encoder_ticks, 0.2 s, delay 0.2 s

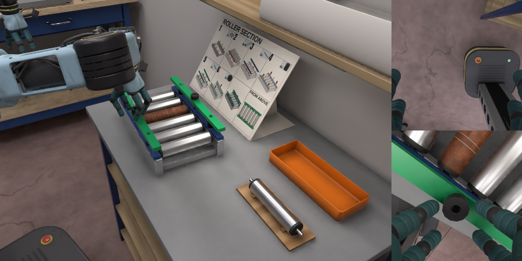R joints 116 56 -122 117 98 -74 127, 422 -221 926, 0 0 -100, 32 -95 0, 35, tips 19 -25 131, 19 26 131, -19 25 131, -19 -25 131. L joints 105 86 -93 137 -81 97 -39, 329 291 993, 0 0 -100, 0 -100 0, 112, tips 19 66 131, 19 -66 131, -19 -66 131, -19 66 131. Torso joints 674. Base. Camera -51 -958 1482, 57 57 -59, 70 -71 0
3368,2685,655,3381,3166,1202,3497,35,19,-25,131,19,26,131,-19,25,131,-19,-25,131,3238,3026,988,3602,1126,3152,1607,112,19,66,131,19,-66,131,-19,-66,131,-19,66,131,674,0,0,2048

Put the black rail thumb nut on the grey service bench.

3375,2662,647,3384,3173,1212,3830,36,19,-25,131,19,27,131,-19,25,131,-19,-26,131,3237,3026,987,3603,1125,3151,1607,112,19,66,131,19,-66,131,-19,-66,131,-19,66,131,675,0,0,2048
